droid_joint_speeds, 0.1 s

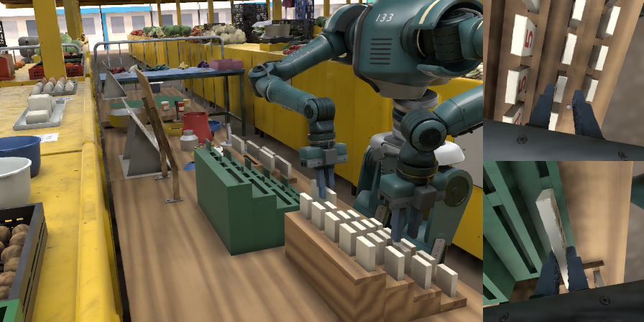R joints 68 2 -101 99 -115 72 11, 303 111 92, 0 18 -98, -100 0 0, 11. L joints 74 94 -102 113 -90 62 -73, 304 424 122, -1 -16 -99, -100 0 1, 25. Torso joints 486. Base. Camera 822 1102 516, -28 -92 -29, -95 30 -5

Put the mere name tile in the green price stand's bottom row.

[-0.03, -0.01, -0.02, -0.03, -0.02, -0.02, -0.01, 1.00, 0.00, 0.00, 0.00, 0.00, 0.00, 0.00, 0.00, 0.77, 0.000, 0.000, 0.000, 0.00]
